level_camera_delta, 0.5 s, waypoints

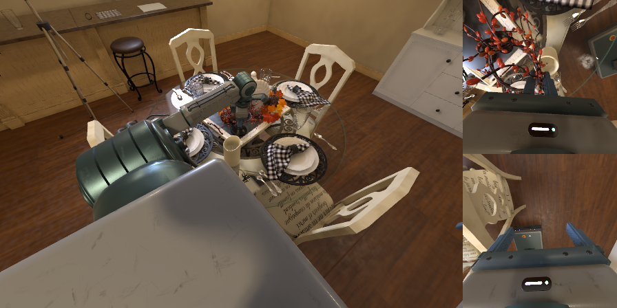R 688 535 110, 0 100 0, 57 0 -82, 110. L 38 575 632, -5 99 13, -3 13 -99, 16. Camera 1619, 0 79 62, 100 0 0

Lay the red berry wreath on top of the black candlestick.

R500500500500500500500 L509499657508492502484
